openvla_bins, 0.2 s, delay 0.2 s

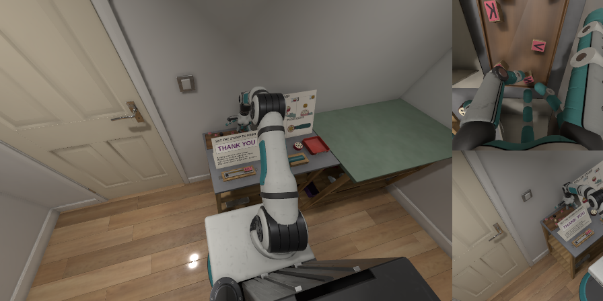R 114 -145 1062, 0 60 80, 63 -62 47, 27, tips 0 -22 146, 111 -36 131, 13 17 146, -12 18 146, -111 -36 131. Base. Camera 818, 0 -60 -80

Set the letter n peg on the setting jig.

128 127 130 128 128 128 43 128 128 128 128 128 128 128 128 128 128 128 128 128 128 128 128 128 128
